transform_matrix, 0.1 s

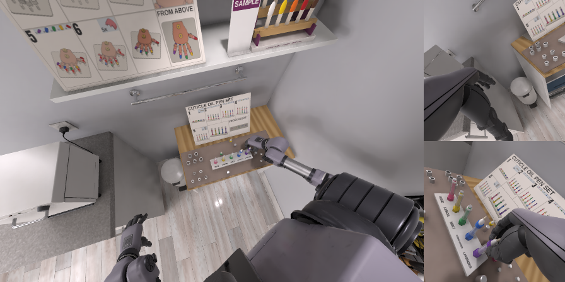R 297 -420 124, -1 1 -100, 99 14 -1, 10, tips 15 34 124, 22 61 124, 5 59 124, -12 43 55, -28 41 51. L 300 260 229, 0 0 -100, -97 26 0, 96, tips 15 12 123, 26 -105 124, 5 -106 125, -16 -106 122, -40 -102 103. Base. Camera 206 -37 960, 31 -25 -92, -63 -78 0
right matrix: -0.143 0.990 -0.009 0.297 0.990 0.143 0.006 -0.420 0.007 -0.008 -1.000 0.124; gripper: 0.010; thumb: 0.015 0.034 0.124; index: 0.022 0.061 0.124; middle: 0.005 0.059 0.124; ring: -0.012 0.043 0.055; little: -0.028 0.041 0.051
left matrix: -0.256 -0.967 -0.001 0.300 -0.967 0.256 -0.002 0.260 0.002 0.000 -1.000 0.229; gripper: 0.096; thumb: 0.015 0.012 0.123; index: 0.026 -0.105 0.124; middle: 0.005 -0.106 0.125; ring: -0.016 -0.106 0.122; little: -0.040 -0.102 0.103
base: 0.000 0.000 0.000

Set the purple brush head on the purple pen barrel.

right matrix: 0.297 0.955 0.000 0.297 0.955 -0.297 0.003 -0.419 0.002 -0.001 -1.000 0.122; gripper: 0.000; thumb: 0.017 0.047 0.120; index: 0.021 0.054 0.122; middle: 0.005 0.053 0.123; ring: -0.012 0.044 0.055
left matrix: -0.257 -0.967 -0.001 0.300 -0.967 0.257 -0.001 0.260 0.001 0.000 -1.000 0.230
